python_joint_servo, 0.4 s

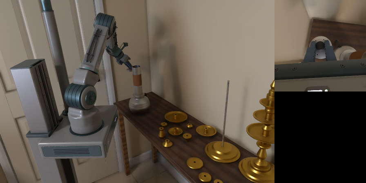R joints -65 39 29 92 108 -42 90, 205 650 304, 43 45 -78, 72 -70 -1, 20. Torso joints 568. Base. Camera 416 -881 776, -10 91 -40, 99 8 -8
arm.servo_j([-1.127, 0.679, 0.513, 1.612, 1.883, -0.734, 1.577])
arm.gripper.move(0.020)
torso.move(0.568)
base.move(0.000, 0.000, 0.000)

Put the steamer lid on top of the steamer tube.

arm.servo_j([-0.939, 0.484, 0.618, 1.707, 2.052, -0.712, 1.343])
arm.gripper.move(0.009)
